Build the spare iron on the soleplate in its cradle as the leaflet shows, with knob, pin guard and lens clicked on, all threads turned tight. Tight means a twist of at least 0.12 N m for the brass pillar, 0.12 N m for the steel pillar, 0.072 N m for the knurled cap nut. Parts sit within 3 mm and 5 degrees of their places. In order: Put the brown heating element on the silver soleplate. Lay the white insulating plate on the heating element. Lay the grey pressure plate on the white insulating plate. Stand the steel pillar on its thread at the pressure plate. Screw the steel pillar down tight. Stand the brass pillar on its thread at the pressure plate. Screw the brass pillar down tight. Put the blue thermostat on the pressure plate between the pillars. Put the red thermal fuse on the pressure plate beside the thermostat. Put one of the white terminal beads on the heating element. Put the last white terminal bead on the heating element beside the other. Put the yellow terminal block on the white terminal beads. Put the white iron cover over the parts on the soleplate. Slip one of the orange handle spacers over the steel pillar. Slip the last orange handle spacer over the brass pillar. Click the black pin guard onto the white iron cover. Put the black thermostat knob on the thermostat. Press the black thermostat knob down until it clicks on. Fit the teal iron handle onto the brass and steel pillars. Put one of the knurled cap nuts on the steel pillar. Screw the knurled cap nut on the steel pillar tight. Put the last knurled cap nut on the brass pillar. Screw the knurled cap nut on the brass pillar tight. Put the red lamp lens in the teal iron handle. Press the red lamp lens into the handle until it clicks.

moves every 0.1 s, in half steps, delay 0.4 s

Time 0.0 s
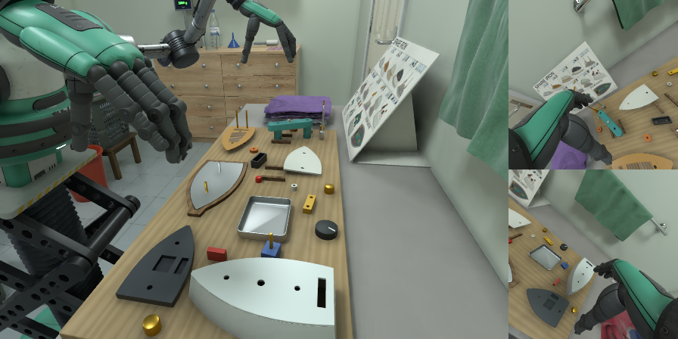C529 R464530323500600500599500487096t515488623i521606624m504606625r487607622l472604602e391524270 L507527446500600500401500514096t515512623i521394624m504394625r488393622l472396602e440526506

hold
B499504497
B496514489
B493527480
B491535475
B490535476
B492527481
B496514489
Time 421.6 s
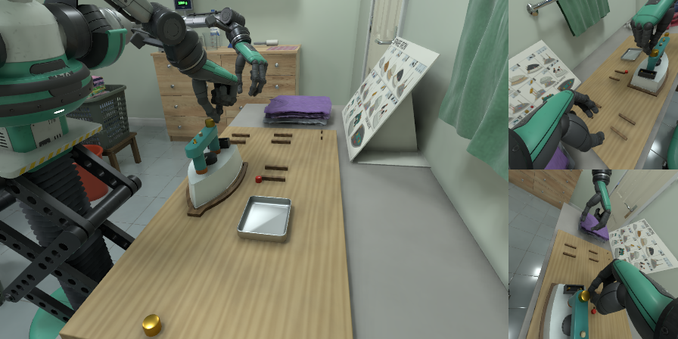C529 R476552404501600503560497580000t510544620i517550622m507545562r490543556l478542551e413457333 L492552467483597481426500568036t515479625i524427626m507428626r490460566l479461559e412508537

R492492500t505499502
R492492500t505502500i501493498m500500499l500500499
Rt506509497i502486496m500500497r500500497l500500497
Rt506514494i503481493l501500497
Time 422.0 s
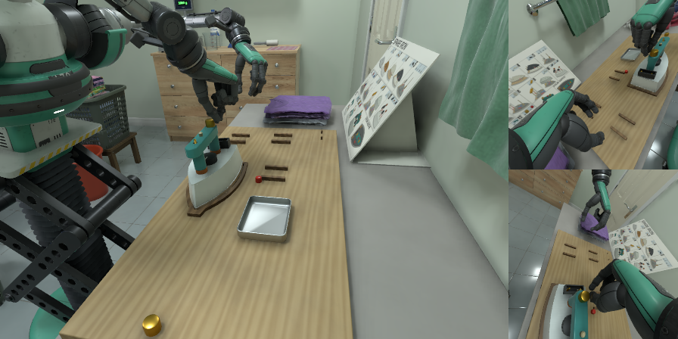C529 R476552404501600503560497580000t510544622i516559625m507544573r490540565l479539559e413457333 L492552467483597480426500568036t515479625i524427626m507428626r490460566l479461559e412508537

R498498500500500500500m500500497r500500497
Rt507512495m500500497r500500497l501501497
Rt507511495i503487495m500500497r500500497
Rt506511495i503488495m500500497
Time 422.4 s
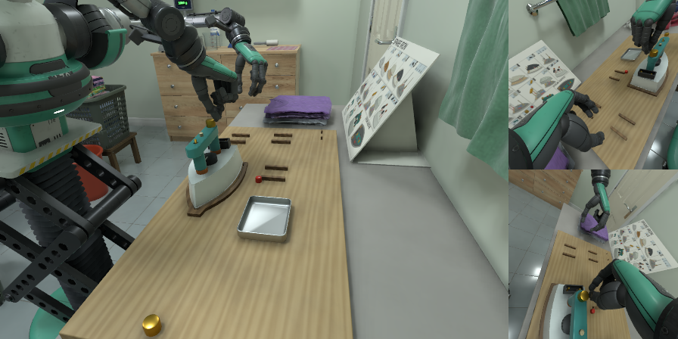C529 R476550404501600502560497580000t510546623i516556624m507544573r490540565l479539559e412456333 L492552467483597480426500568036t515479625i524427626m507428626r490460566l479461559e412508537

Ri503489495m500500497r500500497l500500498
Rt505510495
Rt504502498i500496498m500500501r500501500l499500500
Rt503486501i499508501m500499505r500500504l500500503
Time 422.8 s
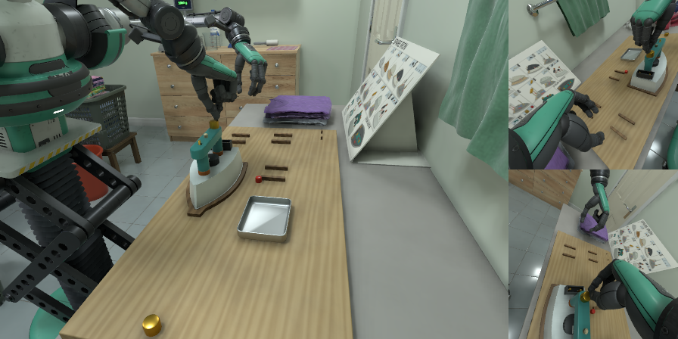C529 R475550404501600503560497580000t510546622i517553624m507544569r490540561l479540555e412456333 L492552467483597480426500568036t515479625i524427626m507428626r490460566l479461559e412508537

Rt502476502i498518503m500500506l500499503
Rt501477502i498519503m500500506r500499504l500500502
Rt500481502i497513501r500500502l500500502
Rt501493501i498504500r500500502l500500502
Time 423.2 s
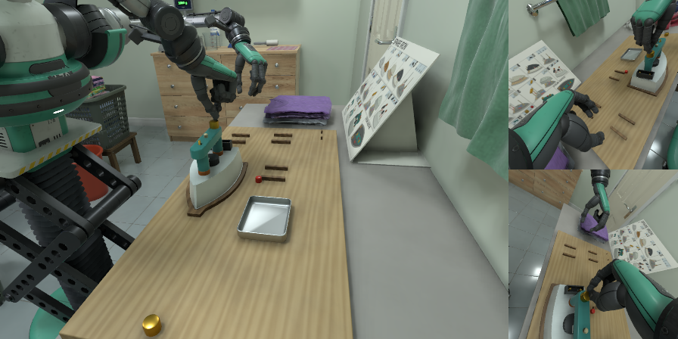C529 R475550404501600503560497580000t512545621i520553624m507544567r490540559l478540554e412456333 L492552467483597480426500568036t515479625i524427626m507428626r490460566l479461559e412508537

R500500500t501499500r500500502
Rt500502500i499499500l500500502
Rt500502500
Rr500501501l501500501
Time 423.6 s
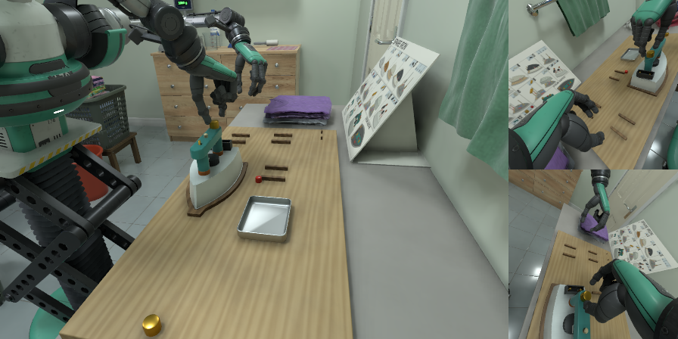C529 R475550404501600502560498580021t514521624i517572626m507544574r490540564l478540557e412456333 L492552467483597480426500568036t515479625i524427626m507428626r490460566l479461559e412508537

hold
Rt501501500i500499499
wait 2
R500498500t500501500i499499500
R498498500500496500500t500503500i500496500
R498504498500476500500t501514497i502486496m500500497r500500498l500500498
R497510497500450500500t500501500i500498500m499500500r499500500l500499500
R501510496500422500500i499503501l500500501
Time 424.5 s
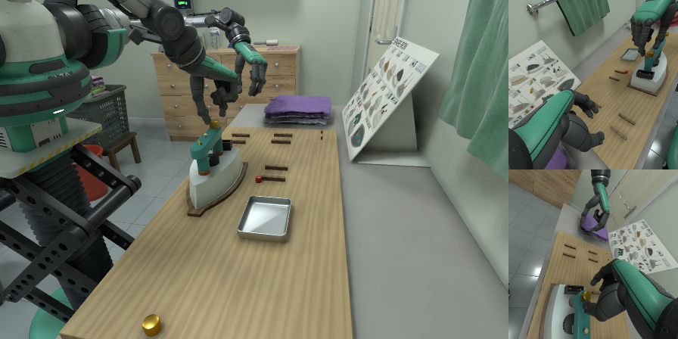C529 R475550404501600502560498580019t515523624i516570625m507544574r490540566l479539559e412457333 L492552467483597480426500568036t515479625i524427626m507428626r490460566l479461559e412508537

R503504497500402500500t499494502r500500501
R502502500500394502500t499496502
R498502502502392502500t500499501
R498502502502390502500i500501500
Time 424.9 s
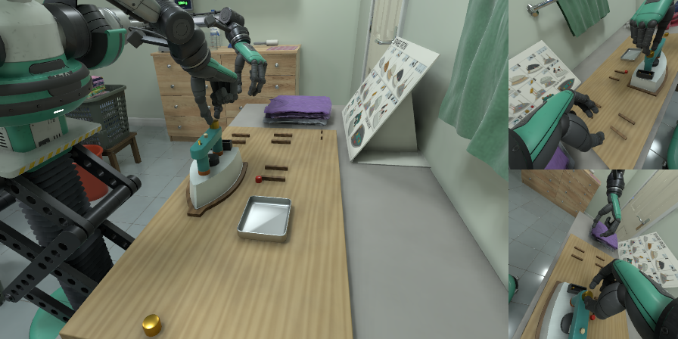C529 R475551404500600502537498593009t516529623i516563624m506544573r490540565l479539559e415465326 L492552467483597480426501568036t515479625i524427626m507428626r490460566l479461559e412508537

R498502500500390502500
R498502500500390500500
R496502501500390500500
R496502501498390498500
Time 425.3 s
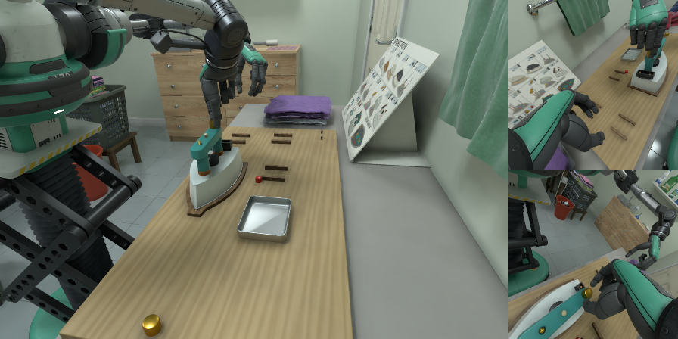C529 R475552404498600503460497592017t515524625i515568626m506544574r490540566l479539560e427487325 L492552467483597481426500568036t515479625i524427626m507428626r490460566l479461559e412508537

R498502500498390498500e515526595
R498502500498390498500e505498587
R498502500498398498500e494462573
R500496500498436498500
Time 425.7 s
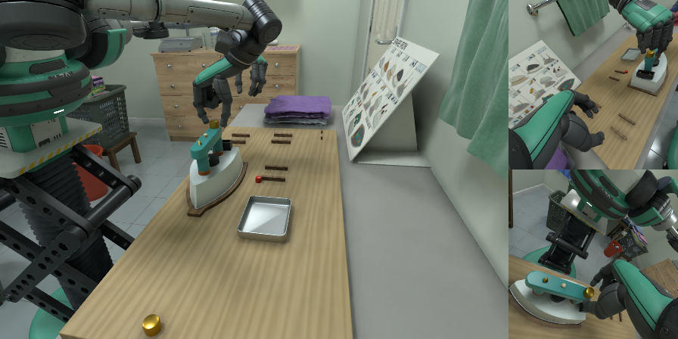C529 R475552404496600501406496534017t515525625i515568626m506544574r490540566l479539560e437495345 L492552467483597481426500568036t515479625i524427626m507428626r490460566l479461559e412508537

R500498500498476498500
hold
R500500500
Rt500505500i500497500
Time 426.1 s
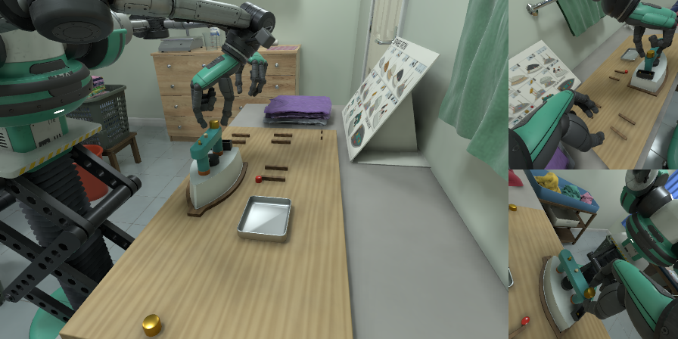C529 R475553403496600498408496460017t515525625i515568626m506544574r490540566l479539560e438494362 L492552467483597481426500568036t515479625i524427626m507428626r490460566l479461559e412508537

R500500502498500500500t500507500i500495500e496492511
R500500502498500502500i500495500e497494515
Rt500506500i500494500e498496509
Ri500494500
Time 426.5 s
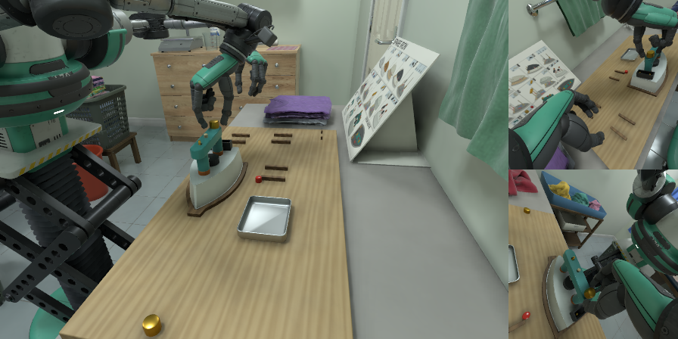C529 R475553403497600498410496456017t515525625i515568626m506544574r490540566l479539560e438492364 L492552467483597481426500568036t515479625i524427626m507428626r490460566l479461559e412508537

Rt500502499i500498499
R500500500500502500500t500510497i501491497m500500499r500500499l500500499
R500500500500508500500t501518494i502484494m501500497r500500497l500500497
R500500500500514500500t502523492i503478492
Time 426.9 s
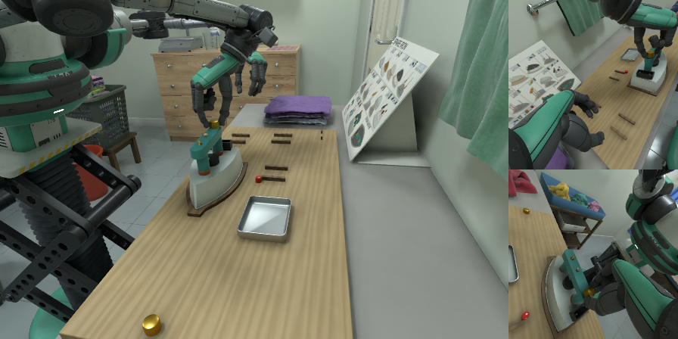C529 R475553403496600497410495457008t515531625i516563626m506544574r490540566l479539560e437491366 L492552467483597480426500568036t515479625i524427626m507428626r490460566l479461559e412508537

R500500500500522500500i504479492m500500497r500500497l501500497e503512487
R498498498500530500500i504478492m500500497r500500497l501501498e505516476
R498498498500532500500m500500497l501501498e506520474
R500498498498532500500t503522492i503479492m500500497r500500497l500500498
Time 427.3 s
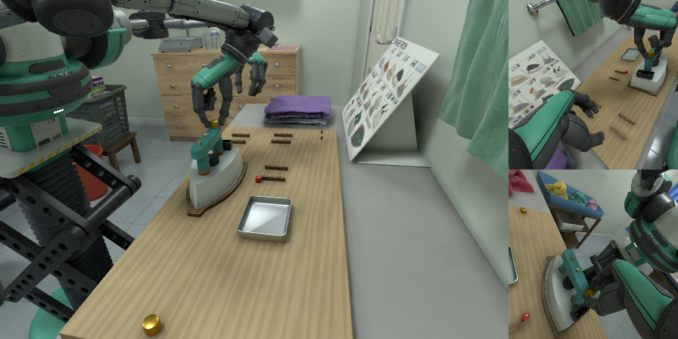C529 R475553403496600497408495460006t515532624i515562625m506544573r490540564l479539558e437492366 L492552467483597480426500568036t515479625i524427626m507428626r490460566l479461559e412508537

R500498498500532500500m500500497r500500497l500500498e505520474
R498498498500532498500
R500498498500532498500t504522492m500500497r500501497l500501498e502512471
R500498498500532500500
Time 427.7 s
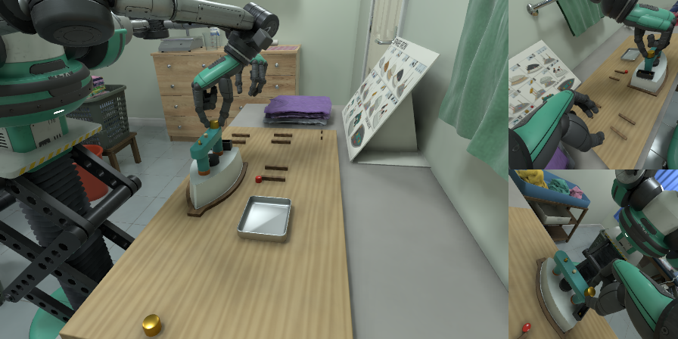C529 R475553404495600497403495477005t514533624i516561625m506544570r490540561l479540556e438495362 L492552467483597480426500568036t515479625i524427626m507428626r490460566l479461559e412508537

R498498498500530500500m500500497l500501498
R498498498500528500500r499501499
R500498498500518500500
Rt505522492m500501499r499501499l500501499
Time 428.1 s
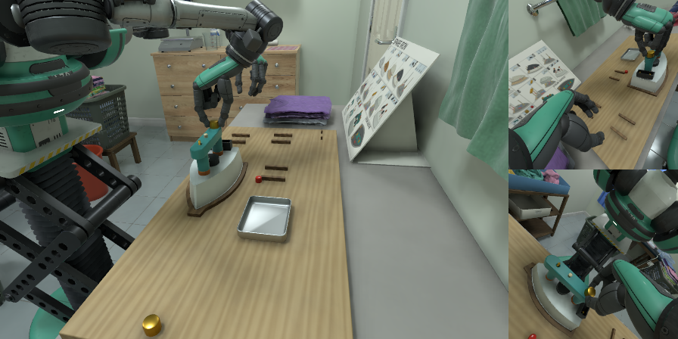C529 R475553403496600498400496504005t514533624i516561626m507544566r491541558l479541553e439498357 L492552467483597480426500568036t515479625i524427626m507428626r490460566l479461559e412508537

hold
hold
hold
Rt503517494i502484494r500501500
